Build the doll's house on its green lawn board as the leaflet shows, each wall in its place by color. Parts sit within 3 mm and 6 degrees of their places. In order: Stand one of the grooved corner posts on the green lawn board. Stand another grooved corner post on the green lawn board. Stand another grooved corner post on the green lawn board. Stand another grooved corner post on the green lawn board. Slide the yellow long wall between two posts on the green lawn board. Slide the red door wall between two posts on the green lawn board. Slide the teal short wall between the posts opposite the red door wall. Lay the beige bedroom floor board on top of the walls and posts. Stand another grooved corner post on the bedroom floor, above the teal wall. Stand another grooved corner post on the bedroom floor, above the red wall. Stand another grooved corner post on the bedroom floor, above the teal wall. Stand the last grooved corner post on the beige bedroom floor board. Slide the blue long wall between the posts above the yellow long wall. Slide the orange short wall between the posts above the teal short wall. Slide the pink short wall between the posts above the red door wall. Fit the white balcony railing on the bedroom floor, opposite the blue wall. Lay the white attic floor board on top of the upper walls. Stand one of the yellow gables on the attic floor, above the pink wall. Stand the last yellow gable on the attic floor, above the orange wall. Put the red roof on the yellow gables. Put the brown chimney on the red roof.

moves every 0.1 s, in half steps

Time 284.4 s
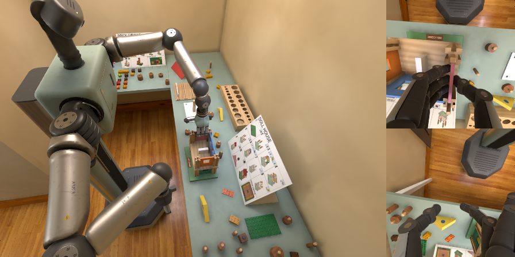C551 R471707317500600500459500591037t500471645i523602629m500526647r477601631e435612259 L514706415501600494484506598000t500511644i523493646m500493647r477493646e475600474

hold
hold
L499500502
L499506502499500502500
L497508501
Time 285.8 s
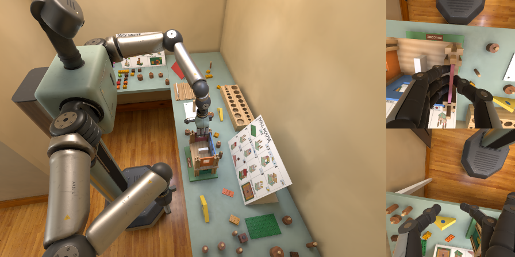C551 R471707317500600500459500591037t500471645i523602629m500526647r477601631e435612259 L515707415500600493484507598000t500511644i523493646m500494647r477493646e476602474

Lt500485493i500509496m500511495r500509496
Lt500496499i500502499m500503499r500502499
Lt500501500i500499500m500499500r500499500
hold
L497500503i500499500
Lt500501500m500499500r500499500
Lt500503500i500496500m500496500r500496500
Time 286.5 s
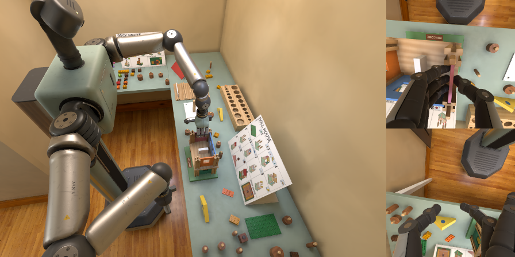C551 R471707317500600500459500591037t500471645i523602629m500526647r477601631e435612259 L514707415501600493484507598005t500513645i523491647m500491647r477491647e476602474

Lt500509500i500492500m500489500r500489500
Li500492500m500491500r500491500
Lt500505500
Lt500501500m500498500r500498500
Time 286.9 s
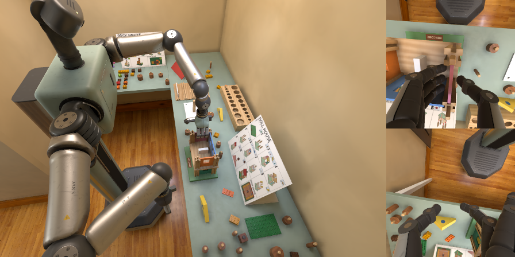C551 R471707317500600500459500591037t500471645i523602629m500526647r477601631e435612259 L514707415501600493484507598021t500521645i523483647m500482647r477482647e476602474

hold
L497488501
L497460503
L493440516500498500500
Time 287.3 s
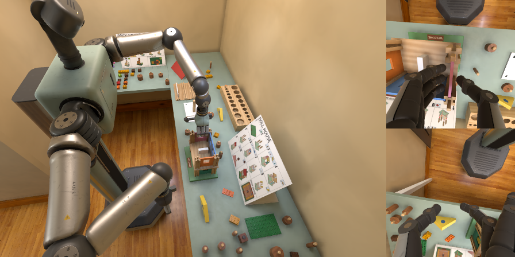C551 R471707317500600500459500591037t500471645i523602629m500526647r477601631e435612259 L514704415500600493484507598021t500520645i523482647m500482647r477482647e475599475

L483444552501488503500
L474464587501478503500
L468498610501472503500e469498593
L465526620501468503500e464512594
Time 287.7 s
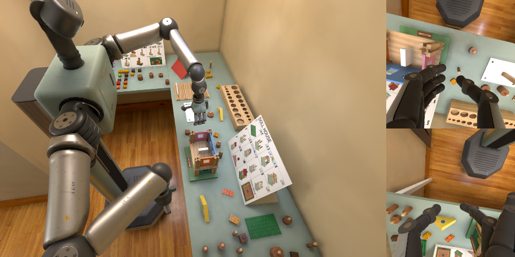C551 R471707317500600500459500591037t500471645i523602629m500526647r477601631e435612259 L510697431500600494470506595021t500520645i523482647m500482647r477482647e470595491

L464536618501464503500e460518589
L463536615501462503500e454522587
L462536617501460503500e450524583
L463536620502460501500e441520581
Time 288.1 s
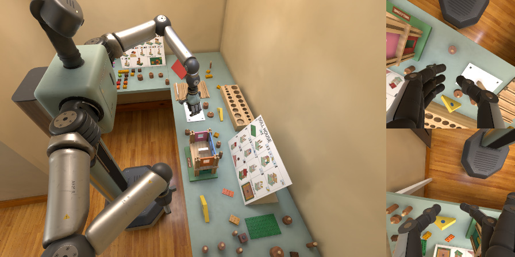C551 R471707317500600500459500591037t500471645i523603629m500526647r477601631e435612259 L501706460500600495441504581021t500520645i523482647m500482647r477482647e459600511

L463534620502458501500
L464534620501456503500
L464534618503456503500
L464538618504456502500e437522553
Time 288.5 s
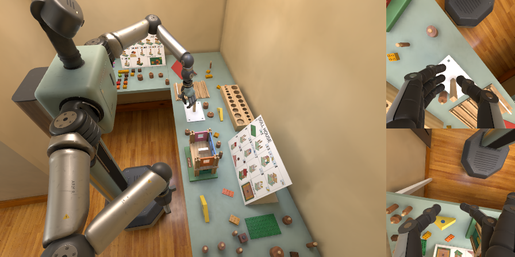C551 R471707318500600500459500591037t500471645i523603629m500526647r477601631e435612259 L493714486499600496418502557021t500520645i523482647m500482647r477482647e445605526

L465536616502456501500e438516544
L466536619502456501500
L465534616502458501500
Re504498502 L465536616502458501500e437534533
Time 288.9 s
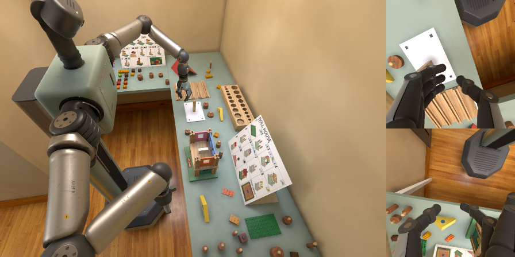C551 R471707318500600500459500591037t500471645i523603629m500526647r477601631e435612259 L487721509499600498405500531021t500520645i523482647m500482647r477482647e430609536

L467536617503460499500e446530526
L466534614503464499500
L467532608502466501500
L470528596502472501500
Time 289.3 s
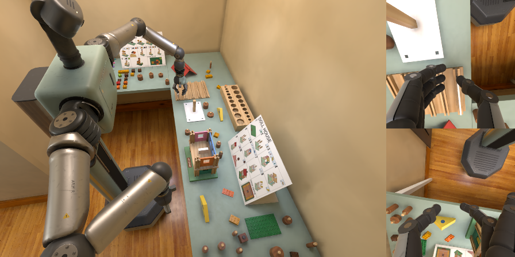C551 R471707318500600500459500591037t500471645i523602629m500526647r477601631e435612259 L478730537499600499400499500021t500520645i523482647m500482647r477482647e419614541

L475524585503476499500
L479520570501482498500
L483518558500486500500
L485512544502488501500
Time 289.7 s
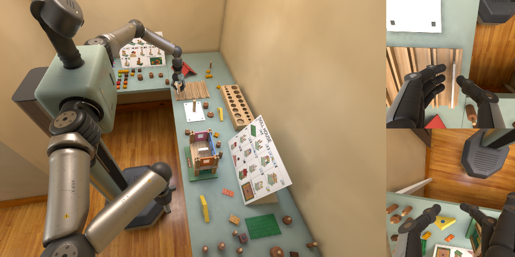C551 R471707318500600500459500591037t500471645i523602629m500526647r477601631e435612259 L474735551499600499401499487021t500520645i523482647m500482647r477482647e416617542

L489508530503492499500
L494504519501496498500
hold
hold
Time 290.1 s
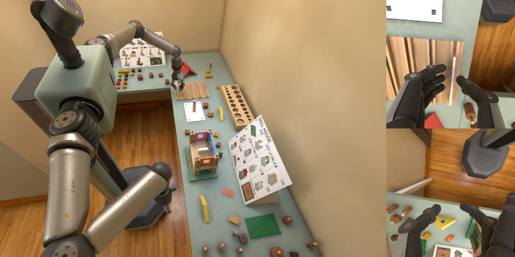C551 R471707318500600500459500591037t500471645i523602629m500526647r477601631e435612259 L473736555500600500401500484021t500520645i523482647m500482647r477482647e415618542

L498498499
Le512494499
hold
hold
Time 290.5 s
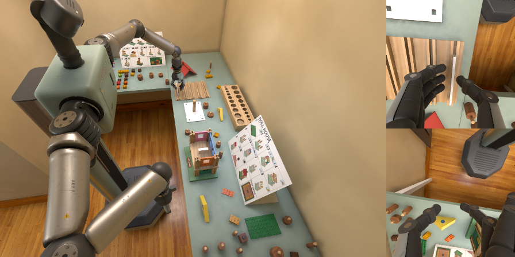C551 R471707318500600500459500591037t500471645i523602629m500526647r477601631e435612259 L473736555500600500401500484021t500520645i523482647m500482647r477482647e416617541

L490520498500498500500t500498501i500501500m500501500r500501500
L484538497t500498499i500502499m500503499r500502499
L487540499t500499500i500501500m500501500r500501500
L496534500
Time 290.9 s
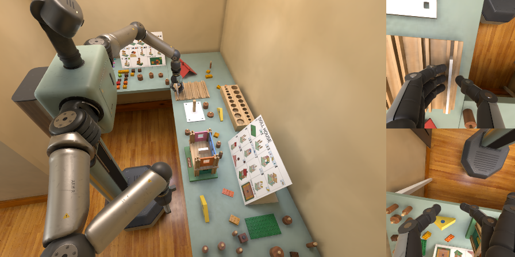C551 R471707318500600500459500591037t500471645i523602629m500526647r477601631e435612259 L471742555500600500401500483018t500519644i523483646m500483647r477483646e417620541

L498526499
L499516497
hold
hold
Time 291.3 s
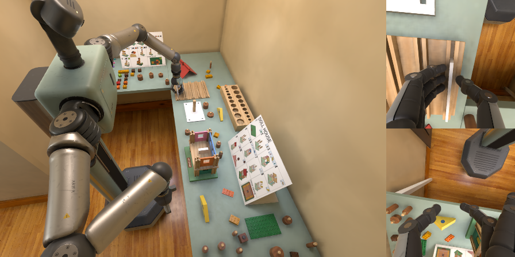C551 R471707318500600500459500591037t500471645i523602629m500526647r477601631e435612259 L471746555500600500401500483019t500519645i523483647m500483647r477483647e419622540

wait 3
L499498497
hold
L499498497
hold
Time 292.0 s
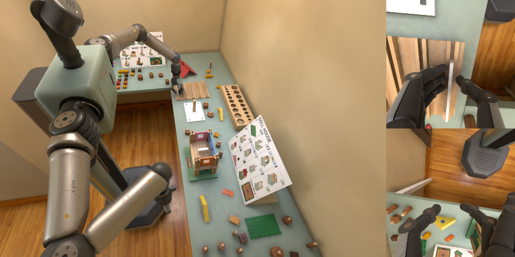C551 R471707318500600500459500591037t500471645i523602629m500526647r477601631e435612259 L471746555500600500401500483019t500519645i523483647m500483647r477483647e419622540

hold
L497498501t500499500i500502500m500503500r500502500
Lt500496500i500505500m500506500r500506500
L499498502i500505500
Lt500496500i500505500m500506500r500506500
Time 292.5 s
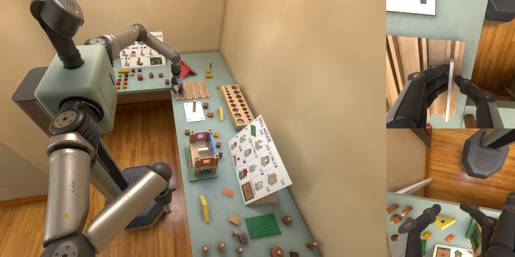C551 R471707318500600500459500591037t500471645i523602629m500526647r477601631e435612259 L471746555500600500401500483011t500516645i523487647m500488647r477488647e419622540

L498498499t500496501i500505500m500506500r500506500
Lt500496501i500505500m500506500r500506500
Lt500495500i500505500m500506500r500506500
Lt500498499i500503500m500502499r500502499
Lt500491496i500504498m500506497r500505497
